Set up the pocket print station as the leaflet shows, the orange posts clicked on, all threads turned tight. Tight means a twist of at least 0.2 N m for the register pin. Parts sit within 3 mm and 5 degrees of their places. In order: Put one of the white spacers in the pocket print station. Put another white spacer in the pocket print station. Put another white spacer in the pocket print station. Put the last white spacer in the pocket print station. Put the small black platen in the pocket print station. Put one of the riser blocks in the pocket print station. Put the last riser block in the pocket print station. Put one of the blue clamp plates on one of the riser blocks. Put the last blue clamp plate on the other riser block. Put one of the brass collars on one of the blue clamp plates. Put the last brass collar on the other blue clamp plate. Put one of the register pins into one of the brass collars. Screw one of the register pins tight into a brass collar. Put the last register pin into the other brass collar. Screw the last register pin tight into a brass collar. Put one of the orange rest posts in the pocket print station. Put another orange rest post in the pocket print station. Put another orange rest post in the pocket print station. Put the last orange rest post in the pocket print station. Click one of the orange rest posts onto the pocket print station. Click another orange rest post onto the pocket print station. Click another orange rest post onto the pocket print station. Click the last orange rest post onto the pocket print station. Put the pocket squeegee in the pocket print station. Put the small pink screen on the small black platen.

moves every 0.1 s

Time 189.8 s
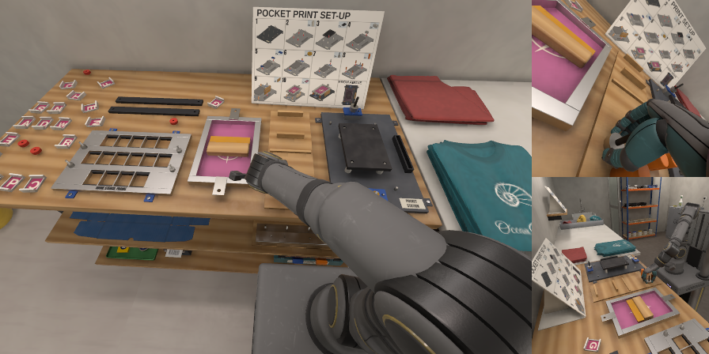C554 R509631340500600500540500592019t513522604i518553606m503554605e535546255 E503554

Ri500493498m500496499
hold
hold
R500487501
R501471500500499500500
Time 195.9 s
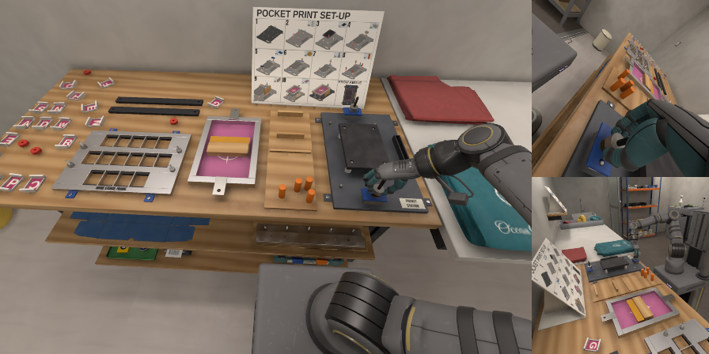C554 R571620328500600505405499531018t513522604i518552605m504554605e584563244 E503554

hold
Rm500495498
hold
hold
hold
R500500501t501510498i500495499m500496499
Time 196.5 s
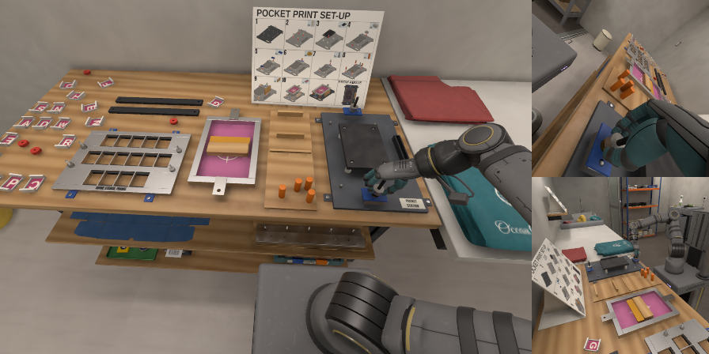C554 R571620327500600505405499531018t513523604i517552605m503554605e584563244 E503554

hold
hold
Ri499494498
R500500500
hold
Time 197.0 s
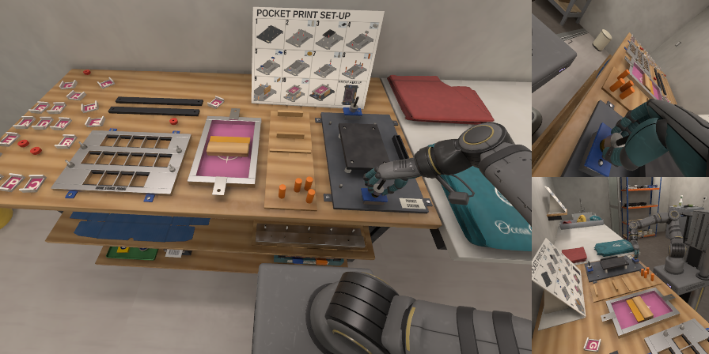C554 R571620328500600505405499531018t513523605i517553605m503554606e584563244 E503554

hold
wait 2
R500502500500500501500
R499502500501500502500
R499504500
R499505500
